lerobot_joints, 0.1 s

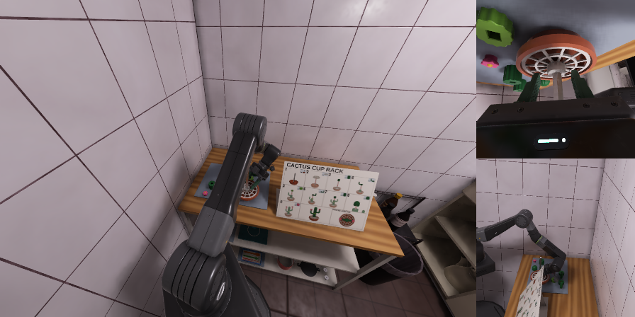R joints 49 70 56 23 91 29, 419 -373 832, -6 67 -74, -100 -9 0, 54. Torso joints 491. Camera -93 -42 1542, 68 -34 -65, -45 -89 0
{"j1.pos": 49.1, "j2.pos": 69.5, "j3.pos": 55.7, "j4.pos": 23.1, "j5.pos": 90.7, "j6.pos": 28.5, "grip.pos": 49, "t1.pos": 491.2}

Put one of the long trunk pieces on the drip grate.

{"j1.pos": 46.7, "j2.pos": 69.3, "j3.pos": 49.9, "j4.pos": 17.5, "j5.pos": 94.5, "j6.pos": 25.4, "grip.pos": 49, "t1.pos": 491.1}
